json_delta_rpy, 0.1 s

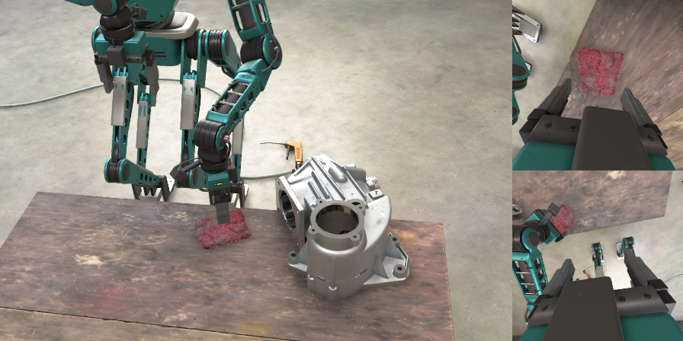R 404 72 378, 0 0 -100, 0 -100 0, 94. L 455 252 89, -1 -1 -100, 93 38 -1, 94. Camera 1412 556 1055, -74 -16 -66, -16 98 -6

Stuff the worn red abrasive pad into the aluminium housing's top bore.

{"left": {"position": {"x": 0.5, "y": -1.0, "z": -3.8}, "rotation": {"roll": 0.0, "pitch": 0.2, "yaw": 1.5}}}
